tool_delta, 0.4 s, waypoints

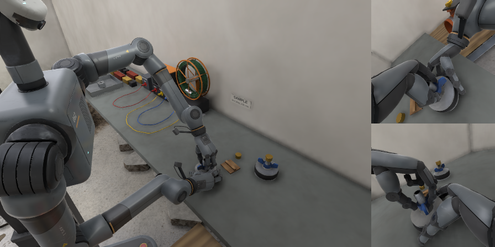R 42 715 641, 5 55 83, 100 0 -7, 96, tips 17 -13 121, 29 106 123, 6 107 124, -13 40 66. L 43 675 656, -1 100 0, -58 -1 81, 25, tips 17 -25 123, 25 -66 124, 6 -67 124, -13 -42 57. Base. Camera 1595, -3 57 82, 100 6 0

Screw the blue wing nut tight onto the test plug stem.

R498502501500498500484t500508502i499490501m500494500r500500500 L500500498508500500487t500500500r500501501 B500500500
